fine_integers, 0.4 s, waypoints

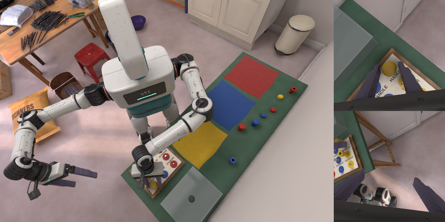R 410 -396 910, 19 35 -92, -6 -93 -37, 128. L 527 -107 827, 33 -8 -94, -25 -97 -1, 48. Base. Camera 624 16 1702, -45 6 -89, 32 94 -10
40965,-39620,91000,-27561,1395,-2548,12800,52736,-10683,82710,30369,-3902,5315,4763,0,0,0

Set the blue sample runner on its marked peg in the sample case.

40978,-39612,90987,-27562,1393,-2549,12800,52062,-10162,87788,30368,-3903,5320,4763,-13,-6,0
